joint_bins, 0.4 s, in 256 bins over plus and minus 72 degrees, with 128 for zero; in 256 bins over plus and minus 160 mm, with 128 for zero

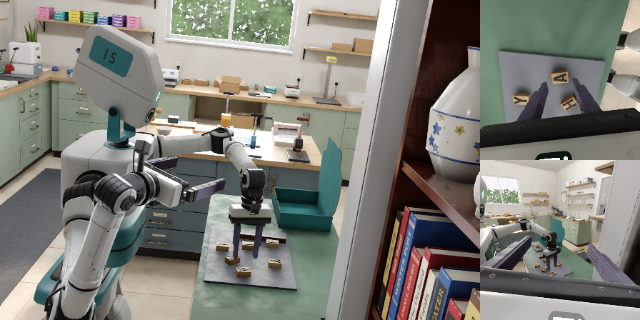R joints 21 59 48 112 -48 88 -8, 330 -318 1330, 47 88 -7, 87 -48 -13, 128. L joints 100 21 -101 91 -81 82 -5, 471 63 944, 0 0 -100, -96 -29 0, 56. Torso joints 372. Base. Camera 449 -1414 1704, -2 96 -29, 99 5 10

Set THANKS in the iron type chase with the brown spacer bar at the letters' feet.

128 128 128 128 128 128 128 255 127 127 127 128 127 127 127 111 128 128 128 128
